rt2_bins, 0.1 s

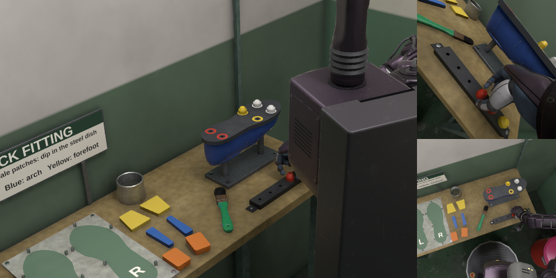R 404 -77 33, 0 0 -100, 78 63 0, 18, tips 13 18 105, 13 61 105, 6 36 62, -8 34 55, -18 33 50. Base. Camera -838 569 959, 82 -28 -50, -35 -93 -5

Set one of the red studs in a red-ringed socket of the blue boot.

0 128 128 127 128 128 128 255 128 130 128 128 125 128 128 128 128 128 128 128 128 128 128 128 128 128
